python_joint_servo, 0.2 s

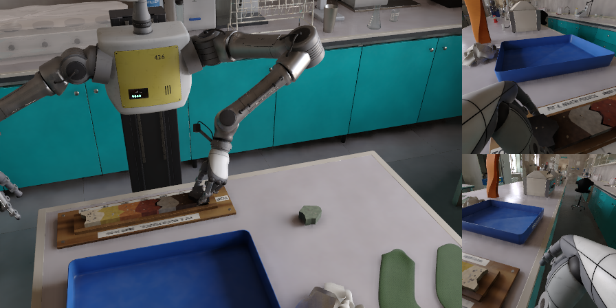R joints 5 65 14 97 -90 73 -166, 532 -433 972, -4 50 -86, 100 0 -5, 56, tips 11 2 134, 16 100 136, 7 47 80, -11 44 71. L joints 96 60 -105 121 -134 37 -59, 538 76 902, -8 -50 -86, -99 -2 11, 34, tips 13 -14 134, 16 -81 135, 7 -48 68, -11 -46 60. Torso joints 680. Base. Camera 1639 -133 1799, -80 23 -56, 27 96 0
right.servo_j([0.087, 1.142, 0.248, 1.692, -1.573, 1.268, -2.903])
right.gripper.move(0.056)
right.move_thumb(0.011, 0.002, 0.134)
right.move_index(0.016, 0.100, 0.136)
right.move_middle(0.007, 0.047, 0.080)
right.move_ring(-0.011, 0.044, 0.071)
left.servo_j([1.669, 1.050, -1.838, 2.110, -2.339, 0.641, -1.036])
left.gripper.move(0.034)
left.move_thumb(0.013, -0.014, 0.134)
left.move_index(0.016, -0.081, 0.135)
left.move_middle(0.007, -0.048, 0.068)
left.move_ring(-0.011, -0.046, 0.060)
torso.move(0.680)
base.move(0.000, 0.000, 0.000)

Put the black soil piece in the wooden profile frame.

right.move_middle(0.007, 0.047, 0.079)
left.servo_j([1.666, 1.032, -1.826, 2.109, -2.341, 0.657, -1.024])
left.gripper.move(0.019)
left.move_thumb(0.013, -0.037, 0.130)
left.move_index(0.019, -0.059, 0.130)
left.move_ring(-0.011, -0.045, 0.061)
